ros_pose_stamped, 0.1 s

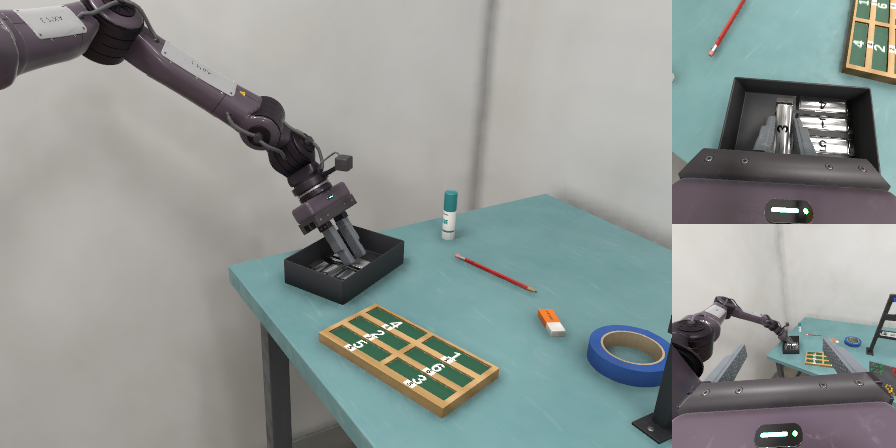R 314 68 1288, 9 98 -17, 99 -10 -2, 110. L 401 689 849, 60 -7 -80, -19 -98 -5, 25. Camera 821 -270 1375, -39 83 -41, 91 43 0
right_pose: {position: {x: 0.3142, y: 0.0677, z: 1.2877}, orientation: {x: -0.571, y: -0.510, z: -0.472, w: 0.437}}
right_gripper: {position: 0.1100}
left_pose: {position: {x: 0.4012, y: 0.6887, z: 0.8490}, orientation: {x: 0.943, y: -0.097, z: 0.319, w: 0.006}}
left_gripper: {position: 0.0246}

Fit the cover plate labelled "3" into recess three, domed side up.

right_pose: {position: {x: 0.3142, y: 0.0677, z: 1.2876}, orientation: {x: -0.571, y: -0.510, z: -0.473, w: 0.437}}
left_pose: {position: {x: 0.3973, y: 0.6741, z: 0.8487}, orientation: {x: 0.943, y: -0.097, z: 0.319, w: 0.006}}
left_gripper: {position: 0.0235}
